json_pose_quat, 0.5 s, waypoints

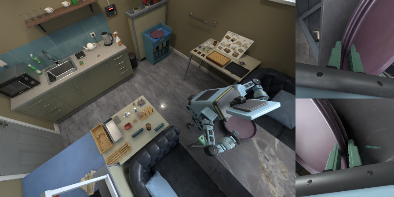R 380 -83 799, -1 55 -84, -1 -84 -55, 15. L 377 262 799, -1 -54 -84, 0 -84 54, 15. Base. Camera 76 -937 2222, -45 23 -86, 60 79 -10
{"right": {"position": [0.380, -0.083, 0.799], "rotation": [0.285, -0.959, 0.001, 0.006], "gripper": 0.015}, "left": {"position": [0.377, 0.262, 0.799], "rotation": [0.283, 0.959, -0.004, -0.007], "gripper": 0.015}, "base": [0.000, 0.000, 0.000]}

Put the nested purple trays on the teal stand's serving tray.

{"right": {"position": [0.427, -0.099, 0.880], "rotation": [0.258, -0.966, -0.006, 0.003], "gripper": 0.000}, "left": {"position": [0.424, 0.236, 0.858], "rotation": [0.328, 0.945, 0.001, -0.008], "gripper": 0.000}}
